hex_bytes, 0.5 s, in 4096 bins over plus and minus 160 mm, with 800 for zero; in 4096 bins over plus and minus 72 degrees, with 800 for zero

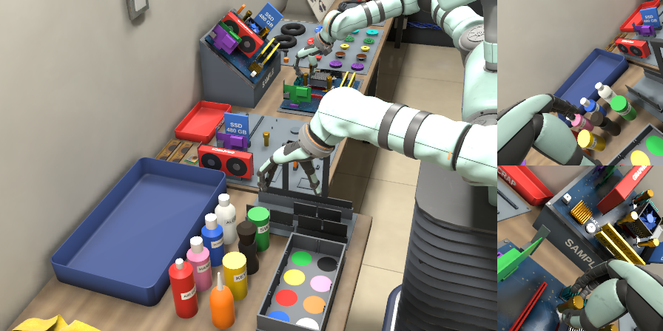R 156 777 1573, 2 100 0, -88 2 48, 23, tips 12 21 104, 20 56 105, 5 57 105. L 56 607 770, 6 100 -2, 94 -6 -33, 81, tips 13 10 103, 18 -89 104, 3 -90 105. Base. Camera 841, -2 58 81, 100 4 0

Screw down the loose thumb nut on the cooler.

7EF7F37FB7F57F71BADB88078588008007BF80180079F802800800800800800800000800800800800800800800800800800800800
